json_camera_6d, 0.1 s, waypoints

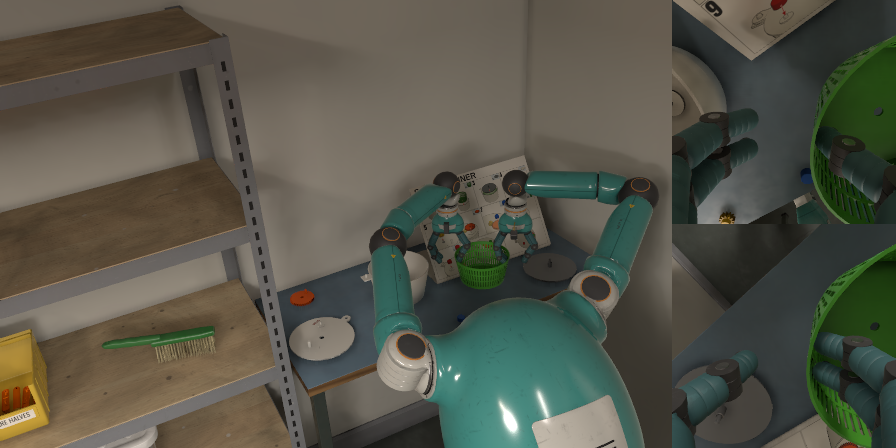R 506 96 1873, 12 87 48, -97 -1 26, 38, tips 0 -27 146, 12 28 147, -12 28 147. L 328 95 1921, 11 87 48, 96 2 -26, 38, tips 0 30 146, 12 -26 147, -12 -26 146. Base. Camera 1170, -11 -87 -48
{"right": {"position": [0.506, 0.096, 1.873], "rotation": [-0.229, 0.491, -0.840, -0.966, -0.013, 0.256], "gripper": 0.038, "thumb": [0.000, -0.027, 0.146], "index": [0.012, 0.028, 0.147], "middle": [-0.012, 0.028, 0.147]}, "left": {"position": [0.328, 0.095, 1.921], "rotation": [0.240, -0.495, 0.835, 0.964, 0.023, -0.264], "gripper": 0.038, "thumb": [0.000, 0.030, 0.146], "index": [0.012, -0.026, 0.147], "middle": [-0.012, -0.026, 0.146]}, "base": [0.000, 0.000, 0.000]}

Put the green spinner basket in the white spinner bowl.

{"right": {"position": [0.410, 0.049, 1.862], "rotation": [-0.220, 0.487, -0.845, -0.969, -0.006, 0.248], "gripper": 0.034, "thumb": [0.000, -0.027, 0.146], "index": [0.012, 0.024, 0.146], "middle": [-0.012, 0.024, 0.146]}, "left": {"position": [0.231, 0.047, 1.912], "rotation": [0.230, -0.495, 0.838, 0.967, 0.019, -0.254], "gripper": 0.023, "thumb": [0.000, 0.024, 0.145], "index": [0.012, -0.026, 0.147], "middle": [-0.012, -0.026, 0.146]}, "base": [0.000, 0.000, 0.000]}
